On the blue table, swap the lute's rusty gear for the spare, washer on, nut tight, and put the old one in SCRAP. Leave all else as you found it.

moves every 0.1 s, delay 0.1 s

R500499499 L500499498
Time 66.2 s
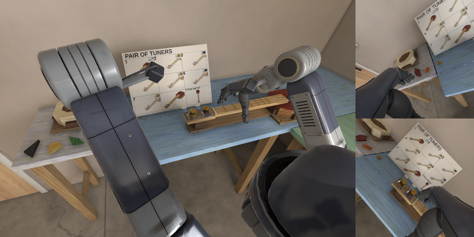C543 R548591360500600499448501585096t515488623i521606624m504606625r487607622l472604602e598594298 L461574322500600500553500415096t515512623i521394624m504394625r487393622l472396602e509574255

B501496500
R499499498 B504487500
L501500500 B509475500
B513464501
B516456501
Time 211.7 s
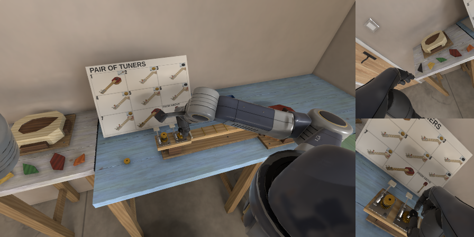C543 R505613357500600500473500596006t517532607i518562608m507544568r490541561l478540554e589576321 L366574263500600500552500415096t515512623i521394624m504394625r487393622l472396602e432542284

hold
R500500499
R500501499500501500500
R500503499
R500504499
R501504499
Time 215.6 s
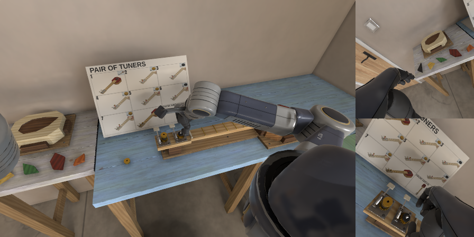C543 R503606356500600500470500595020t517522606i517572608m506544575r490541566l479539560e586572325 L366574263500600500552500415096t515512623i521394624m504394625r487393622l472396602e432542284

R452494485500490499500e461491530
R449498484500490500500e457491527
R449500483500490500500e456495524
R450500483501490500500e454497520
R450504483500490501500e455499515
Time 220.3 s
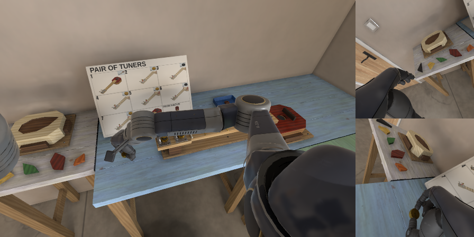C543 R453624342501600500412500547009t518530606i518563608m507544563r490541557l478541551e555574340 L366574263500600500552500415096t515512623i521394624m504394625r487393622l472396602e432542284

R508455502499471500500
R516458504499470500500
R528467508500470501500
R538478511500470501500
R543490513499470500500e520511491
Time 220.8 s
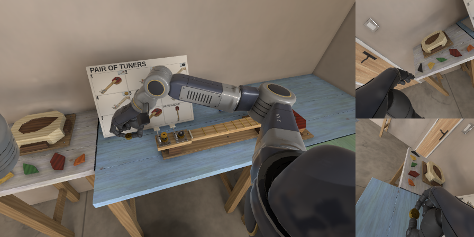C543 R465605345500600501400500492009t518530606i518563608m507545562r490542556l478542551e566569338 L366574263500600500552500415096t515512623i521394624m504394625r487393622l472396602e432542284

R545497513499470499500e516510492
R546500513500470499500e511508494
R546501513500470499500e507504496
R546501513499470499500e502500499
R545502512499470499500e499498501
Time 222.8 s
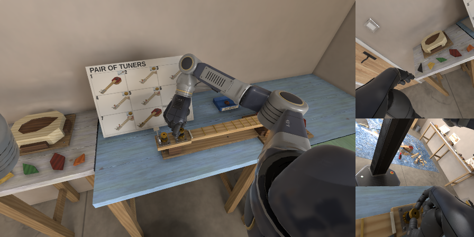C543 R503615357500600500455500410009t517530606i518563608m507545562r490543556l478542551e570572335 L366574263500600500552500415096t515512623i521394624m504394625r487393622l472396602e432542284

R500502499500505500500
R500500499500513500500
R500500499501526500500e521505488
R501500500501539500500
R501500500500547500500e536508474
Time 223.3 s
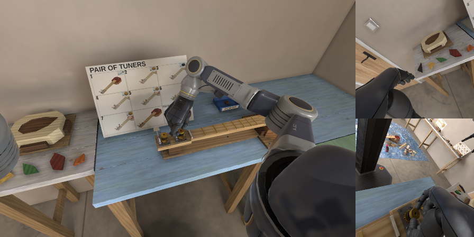C543 R503615357500600500425501434009t517530606i518563608m507545562r490543556l478542551e579575330 L366574263500600500552500415096t515512623i521394624m504394625r487393622l472396602e432542284

R502500500500552500500
R502500500500553501500e534503469
R501500499500552501500
R501500499501548500500e522489479
R501499499501543500500
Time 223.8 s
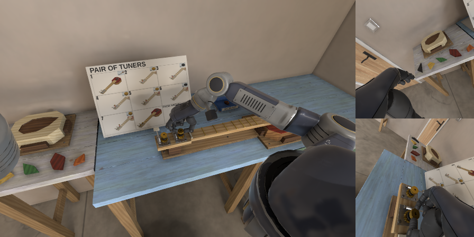C543 R504616357501600500403501525009t517530606i518563608m507545562r490543556l478542551e596574315 L366574263500600500552500415096t515512623i521394624m504394625r487393622l472396602e432542284

R501500498500541500500e507490494
R501500498499541500500
R501500497499541500500
R500500497500542500500
R500500497500545500500
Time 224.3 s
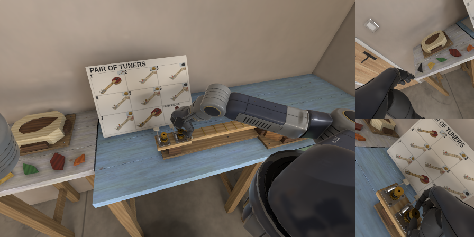C543 R504616357500600500450500587009t516530606i518564608m507545562r490543556l478542551e595570317 L366574263500600500552500415096t515512623i521394624m504394625r487393622l472396602e432542284

R500500498500548500500
R500500498500552499500e452503540
R499500497499554499500e446497539
R499501497499552499500e446477534
R499501498499545499500t501503499i501495498e454467525
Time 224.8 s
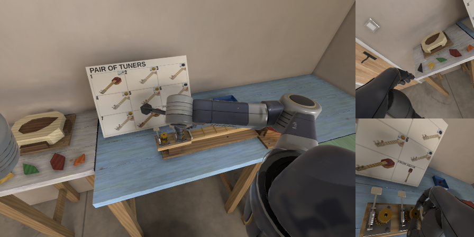C543 R504616356499600500543500590009t516530606i518564608m507545562r490543556l478542551e571568335 L366574263500600500552500415096t515512623i521394624m504394625r487393622l472396602e432542284

R499500498499533499500t500501500i500499500e466475515
R500500498499517499500t500499500i500501500e482482508
R500500499499499499500t500497500i500502500e497483501
R500500499499482499500t500495500i500503500e512485496
R501499499500465500500t500494502i499505500m500499502r500499501l500499501
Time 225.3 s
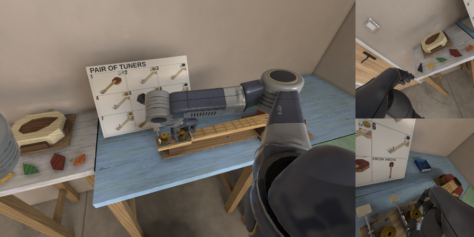C543 R504617356500600500558500581013t516527606i518566608m507545562r490543556l478542551e566557338 L366575263500600500552500415096t515512623i521394624m504394625r487393622l472396602e432543284

R502499500500453500500t500497500m500499506r500499502l500500503e543489478
R502500500500448500500t501499500m500499508r500500505l500499503
R500498500500448500500m500499507r500499504l501498506e549494465
R500498500501451500500m500500505r500498507
R500499500500455501500m500500504r500499505l500500503e533495468
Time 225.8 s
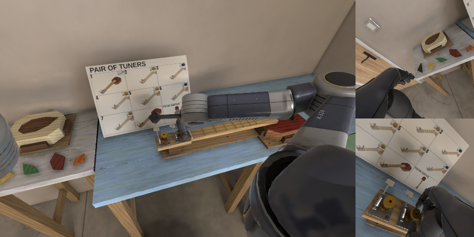C543 R504616357501600500469501595018t516524607i517570608m507543572r490541562l478539557e590552322 L366574263500600500552500415096t515512623i521394624m504394625r487393622l472396602e432542284

R500499500500460501500r500500504l500500502
R500498501501464501500r500500502
R500499501500466501500
R500499501500467501500l501500501
R499498501501466501500e502532502
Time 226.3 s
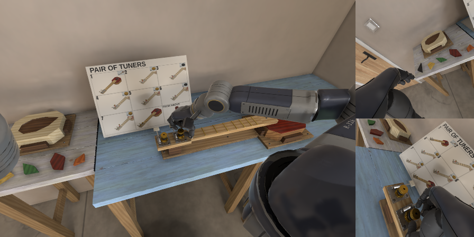C543 R504616357501600500415501552018t517524607i517570608m507543574r490540566l478539559e598553314 L366574263500600500552500415096t515512623i521394624m504394625r487393622l472396602e432542284

R499499500501466500500e497548505
R499500499500462500500e486552512
R499500499500454499500
R499500499500448499500t501505500i501495500
R498500498500445500500
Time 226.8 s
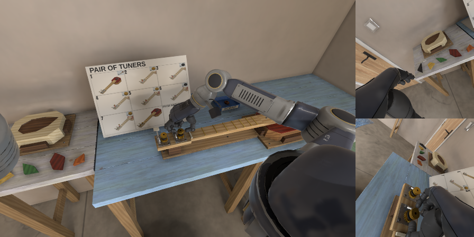C543 R504616357500600500403500474016t517525607i517569608m507543574r490540566l479539560e589573322 L366574263500600500552500415096t515512623i521394624m504394625r487393622l472396602e432542284

R498500497500447500500i501495500e460495532
R499499498501452499500i500495500
R500499498501461499500t500498499i500499499
R500499498501474499500t500501498i501497498m500500498r500500498l500500498
R500499499501489499500t500504498i501495497m500500497r500500497e489493507
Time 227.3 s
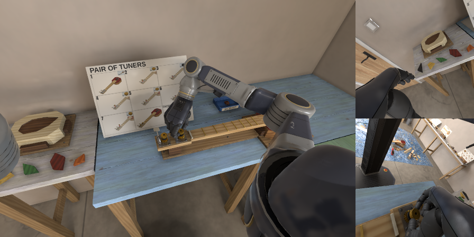C543 R503616356499600500452499412011t518527606i518564607m507543574r490540566l479539559e572572334 L366574263500600500552500415096t515512623i521394624m504394625r487393622l472396602e432542284

R500499500500503499500t500505498m500500497r500500497l501500497
R501499500500517499500t500506498i501493498m500500497r500500497
R501499500500531500500m500500497r500500497l501500498
R501499500500542500500m500500497r500500497l500500498e533507478
R502500500501549500500m500500497r500500497l500500498e538503472
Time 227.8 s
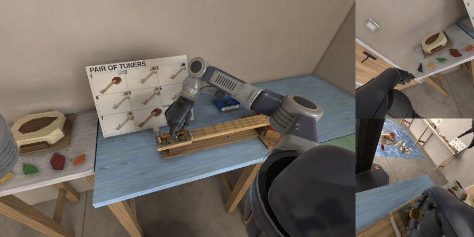C543 R503616357500600500420500440009t517529606i518563608m507543569r490540561l479539555e581573329 L366574263500600500552500415096t515512623i521394624m504394625r487393622l472396602e432542284

R502500499501553500500i501492497m500500497r500500497l500500498
R502499499500553500500e533496470
R501499499500550501500t501505498m500500497r500501498l500501498
R501499499500544501500e518481483
R501499498500540501500
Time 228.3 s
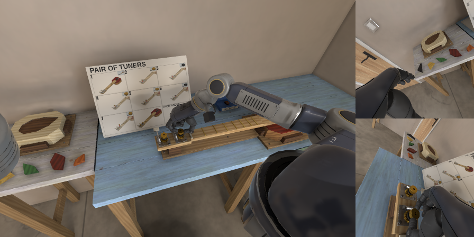C543 R504616357500600500405500530009t518530606i518563608m507544564r491541558l479540552e597568314 L366574263500600500552500415096t515512623i521394624m504394625r487393622l472396602e432542284

R501500498500538500500m500501499r499501499l500501499e503488497
R500500498500538500500
R500500498500538500500
R500500497500539499500m500501499r500502499l500501499
R500500497500543499500
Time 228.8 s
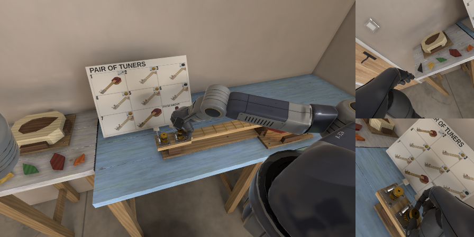C543 R504616357500600500450500587009t517530606i518563608m507545563r490542556l478542551e595564317 L366574263500600500552500415096t515512623i521394624m504394625r487393622l472396602e432542284

R500500498500546500500e466502533
R499500498500550500500
R499500497499553499500e446499539
R499501497499552499500e443478535
R499500498500547498500t501503498i501495498e449464525
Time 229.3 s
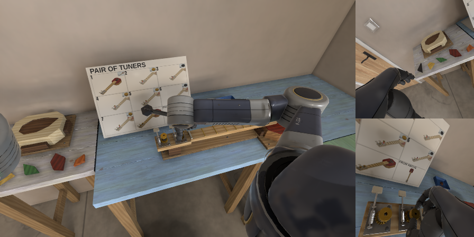C543 R504616356499600500541501591010t517530606i518563608m507545562r490543556l478542551e572562335 L366574263500600500552500415096t515512623i521394624m504394625r487393622l472396602e432543284

R499500498500534498500t500501500i500499500e462472515
R499499498499521499500t500499500i500501500e477483507
R500500498499510499500t500497500i500502500
Rt500495501i500503500
Rt499494500i499506500m500500501r500499501l500500501
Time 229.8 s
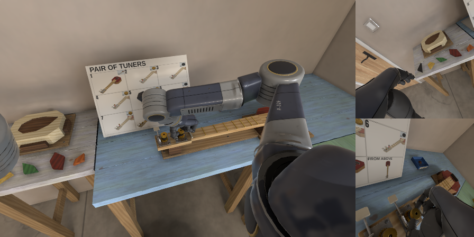C543 R504615356500600500571500570014t517527607i518566608m507545562r490543556l478542551e561552339 L366574263500600500552500415096t515512623i521394624m504394625r487393622l472396602e432542284

R500499499500500500500t500497500m500499505r500498504l500498504
Ri500503499m500498507r500499503l500499503
R501500499500498500500m500498508r500499506l500499504
R501500499500491500500i500499500m500500506r500499505l500500503e505487497
R501499500500480500500m500500504r500500504l501498504e512478493
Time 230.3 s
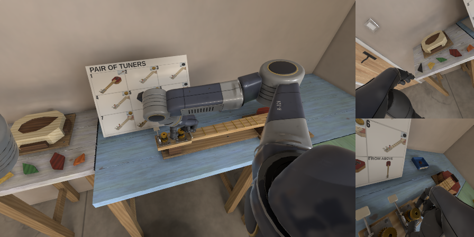C543 R504616356500600500566500575018t517524607i517571608m507543572r490541563l478541556e562550339 L366574263500600500552500415096t515512623i521394624m504394625r487393622l472396602e432542284

R501499500500466500500r500500502
R501499500500455500500m500500502r500500502l501499503
R502499500500449501500
R501498500500447501500e554498464
R500498500501451501500
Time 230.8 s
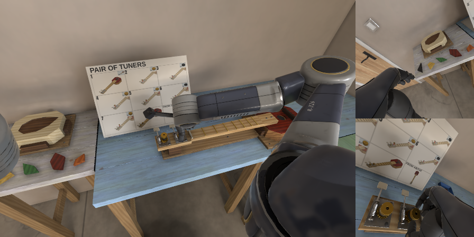C543 R505616356501600499488501599018t517524607i517570608m507543574r490541566l479539560e584546326 L366574263500600500552500415096t515512623i521394624m504394625r487393622l472396602e432542284

R500499500501455501500e532496469
R500499500500460501500
R500498501501466501500
R500498501501469501500
R500499501500469500500
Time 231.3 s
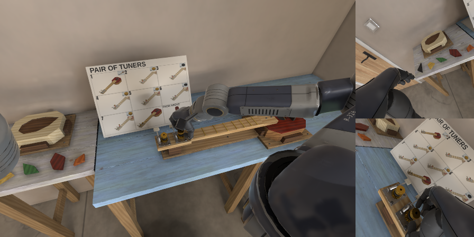C543 R505616357501600500425501566018t517524607i517570608m507543575r490541566l479539560e596544314 L366574263500600500552500415096t515512623i521394624m504394625r487393622l472396602e432542284

R499499501500468500500e506534501
R498499500501467501500e505556503
R499499499501466501500e497560506
R500500499500459499500e483554515
R499500499500450499500t500503500i500496500
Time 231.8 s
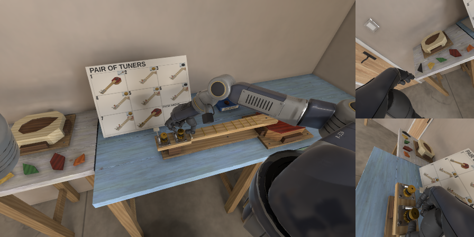C543 R504616357500600500400500504018t517524607i517570608m507543575r490541566l479539560e594570317 L366574263500600500552500415096t515512623i521394624m504394625r487393622l472396602e432542284

R498500498500446499500t501505500i501495500
R498500498501446499500i501495500e460499534
R499500498501450499500t500503500i501495500
R500499498500455499500i500500499e463491525
R500499498500468500500t500502499
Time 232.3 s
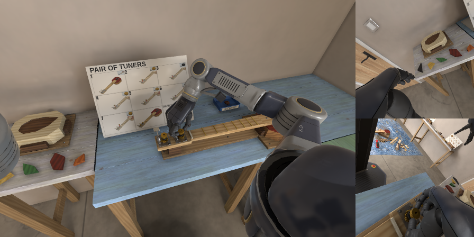C543 R504616357500600500440500420010t518529607i518565608m507543575r490541566l479539560e575572333 L366574263500600500552500415096t515512623i521394624m504394625r487393622l472396602e432542284

R500499499500482500500t499499499i500497499m500500499
R500499499500496499500t500502498i501493498m500500497r500500498l500500498
R500499499501509499500t500505498i502491497r500500497l501500497e505498498
R501500500501524500500i501493497m500500497
R501499500500537500500t500506498i501492497m500500497r500500497l501501497e529505482
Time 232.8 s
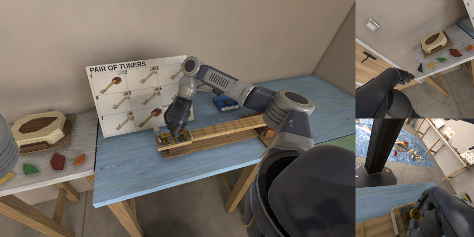C543 R504616357500600500439500421009t517529606i518563607m507543571r490541563l479539557e576571332 L366574263500600500552500415096t515512623i521394624m504394625r487393622l472396602e432542284

R502499501500547500500m500500497r500500497
R502499501500553500500t501506497m500500497l500500498e538504470
R502499500500554501500m500500497r500500497l500500498
R502499500501553501500e531491471
R502499499500548501500m500500497r500501497l500501498
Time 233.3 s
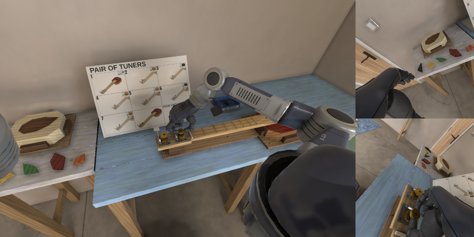C543 R504616357501600500400501505009t518530606i518563608m507544567r490541559l479540554e594571317 L366574263500600500552500415096t515512623i521394624m504394625r487393622l472396602e432542284

R502499499500542501500
R501499498500540501500e508486492
R501499498500540500500m500501498r499501499l500501499e502504498
R501499498500540500500
R501499498500542500500
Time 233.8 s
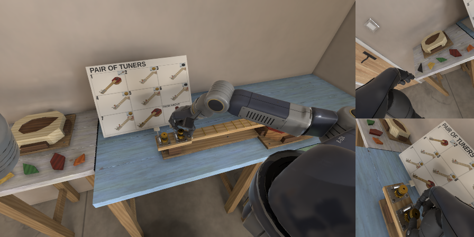C543 R505616357500600499433501574009t518530606i518563608m507544563r490542557l478541552e597568314 L366574263500600500552500415096t515512623i521394624m504394625r487393622l472396602e432542284

R501499498501544500500m500501499r500501499l500501499
R500499498501547500500
R500500498500551500500e457505538
R500500498500553500500e448500539
R499500497499552500500e445482535
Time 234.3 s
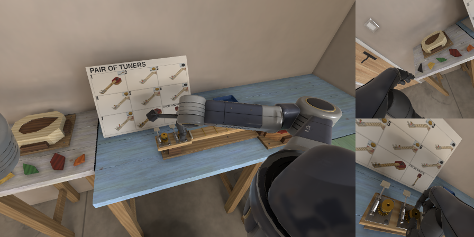C543 R505616357500600500519500598010t518530606i518563608m507545562r490543556l478542551e578570331 L366574263500600500552500415096t515512623i521394624m504394625r487393622l472396602e432542284

R499500498499548500500t500504498i501494498e451468527
R499500498500536499500t500501499i500498499e463471517 Le500499500
R500500498500522499500t501499500i500501500e477480509 Le500500500
R500500498499504500500t501497500i500502500e494481502
R501499499499487500500t500496501i500503500e509483496
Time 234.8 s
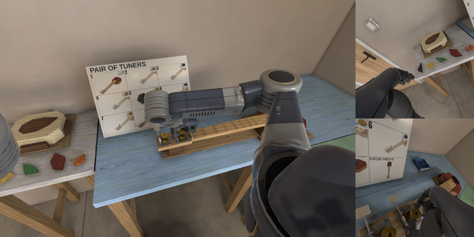C543 R505617356500600501567499574012t518528606i517565608m507545562r490543556l478542551e563557339 L366575263500600500552500415096t515512623i521394624m504394625r487393622l472396602e432543284

R501499500499470500500t499495500i499504500
R500499500500456500500i499504500m500499505r500500503l501498503e541489481
R500499500500449501500m500498507r500499504l501497504
R501499499500447500500i500501499m500499508r500498507l500499503e553493465
R501499500501450500500m500500506r500499504l500499502
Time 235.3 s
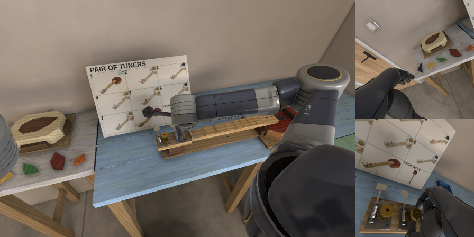C543 R505616357501600499493501600018t517524606i517570608m507544569r490541560l478540554e584550327 L366574263500600500552500415096t515512623i521394624m504394625r487393622l472396602e432542284

R500499500500454501500m500500505r500501503l500500502e536498467
R499499500500458501500r500500502
R499498501501463501500r500500502l500500502
R499499500500466501500
R500499500500467501500r500499501l500500502
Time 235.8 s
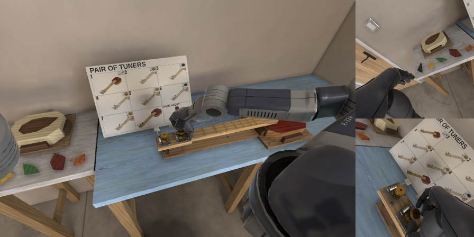C543 R505616357502600500425501566018t517524606i517570607m507544574r490541564l478540557e597549315 L366574263500600500552500415096t515512623i521394624m504394625r487393622l472396602e432542284

R500499501500467501500r500499501
R499498501500467501500r500499501e501542503
R498499500500465501500l501500501e493557508
R499500499500457500500e481547517
R499501498501449499500t500504500i500496500l501499501
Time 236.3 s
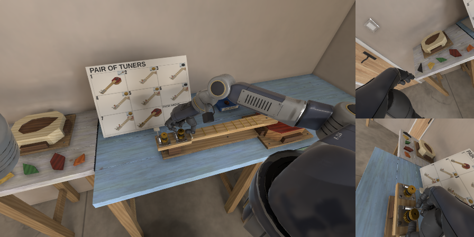C543 R504616357500600499400500502018t517524606i517570607m507544574r490540566l479540559e594570317 L366574263500600500552500415096t515512623i521394624m504394625r487393622l472396602e432542284

R498500498501446499500t501505500i501495500
R498499498500446499500e460497534
R499499498500450499500i500495500
R499499498501457500500t500502500i500496500e463490525
R500499498501469500500t499498500i499500500
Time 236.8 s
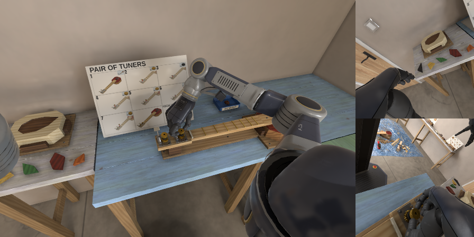C543 R503616356499600500441499419011t518528607i518564608m507544574r490540566l479539560e575571333 L366574263500600500552500415096t515512623i521394624m504394625r487393622l472396602e432542284

R500499499501482499500t499501499i500499499m500500499l500500499
R500500499500497498500t500504498i501496498m500500497r500500497l500500498
R501500499500511499500t500506498i501494497l501500497
R501499500500526500500t500502499i501496498m500500497r500500497e521503488
R501499500500538500500t500503499i500496499m500500497r500500497l501501497
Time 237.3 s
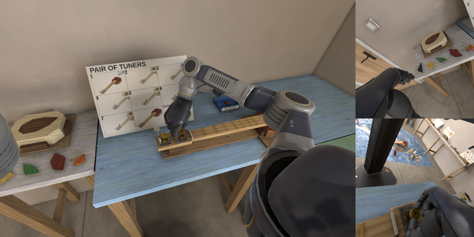C543 R504616357500600500437500422009t517529606i518563607m507544571r490540563l479539557e576571332 L366574263500600500552500415096t515512623i521394624m504394625r487393622l472396602e432542284

R502499500501547500500t501504499i501495499m500500497r500500497e537505474
R502499500501552500500i501494498m500500497r500500497l500500498
R501499499500553500500t501505498i501493497m500500497r500500497l500500498e536496469
R501499499500552501500i501492497m500500497l500500498
R501499499500547501500m500500497r500501498l500501498
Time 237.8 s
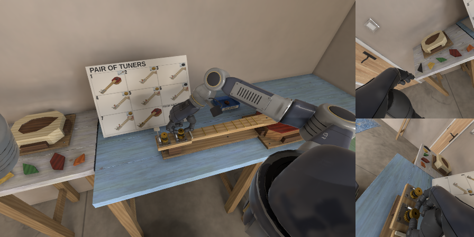C543 R504616357501600500400501507009t517530606i518563608m507544566r490540559l479540553e595570317 L366574263500600500552500415096t515512623i521394624m504394625r487393622l472396602e432542284

R501499499501541501500m500500497e514480486
R501499498501538501500m500501498l500501499
R500499497500537500500r499501499l500501499e500499500
R500499497499538500500e493513507
R500499498500540500500
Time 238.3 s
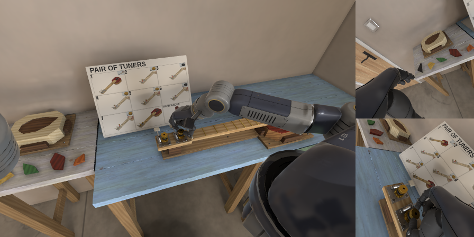C543 R505616357500600499432501573009t517530606i518563608m507545563r490541557l478541551e598566314 L366574263500600500552500415096t515512623i521394624m504394625r487393622l472396602e432542284

R500499498500543500500r500501499l500501499
R500499498500545500500
R499500498500548499500e458503538
R499500498500552499500e448503540
R499500498500553499500e444487537
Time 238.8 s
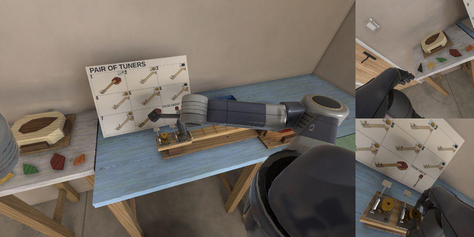C543 R505616357499600500515500599009t517530607i518563608m507545563r490542556l478542551e580569330 L366574263500600500552500415096t515512623i521394624m504394625r487393622l472396602e432542284

R499500497499551499500i501494497r500501500e446467531
R499500498500540499500t500502499i500497499e458469519 Le500501500
R499499498500526499500t500499500i500501500r500499500e473479510
R500499498499513499500t501498500i500502500r500499500
Rt501496500i500503500
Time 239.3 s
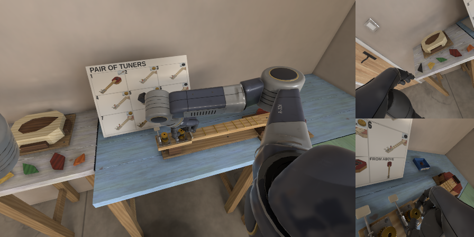C543 R505616356500600501570500571011t517529606i518565608m507545563r490542556l478542551e562556339 L366574263500600500552500415096t515512623i521394624m504394625r487393622l472396602e432542284

Rt500495500i500504500
Ri499505500m500499504r500499502l500498503
Rm500500506r500499506l500499503
Rm500500506r500500505l501498505
R500499499500494500500m499500506r500500503l501499503e502491499
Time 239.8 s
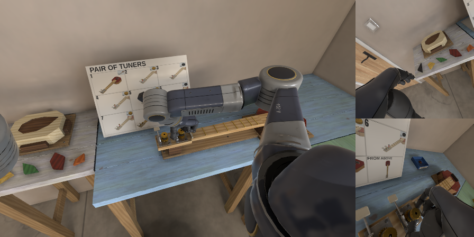C543 R505616356500600500571500571018t517524606i517571608m507544569r490541561l478540554e562556339 L366574263500600500552500415096t515512623i521394624m504394625r487393622l472396602e432542284

R501499500500486500500m499499505r500500502l500500502e508479495
R502499500500472500500r500500502l501499503e521478489
R501499499500458500500m500500502r500500502
R501498500500450501500r500500502l501499503
R501499500500447501500r500500502
